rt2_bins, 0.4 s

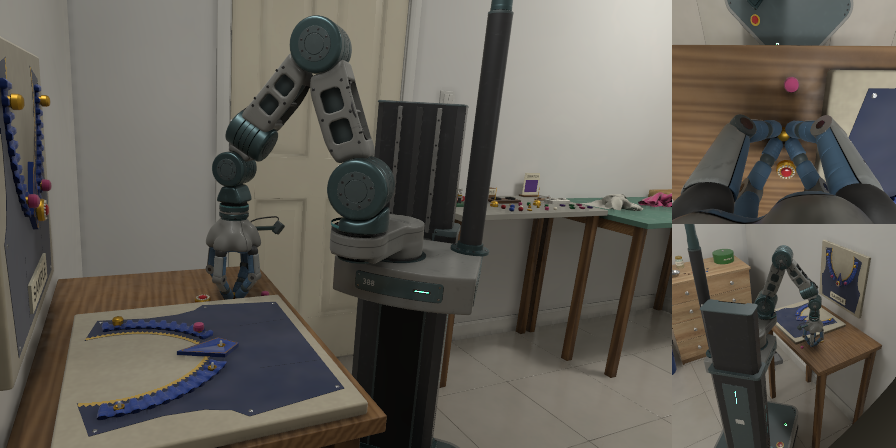R 247 -292 18, 0 0 -100, 100 -1 0, 14, tips 0 -18 158, 16 0 158, 0 15 158, -16 0 157. Base. Camera 1093 221 400, -92 -32 -22, -34 94 6

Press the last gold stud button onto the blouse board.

0 128 128 137 128 128 128 255 128 134 125 121 128 125 128 120 125 133 128 125 128 128 128
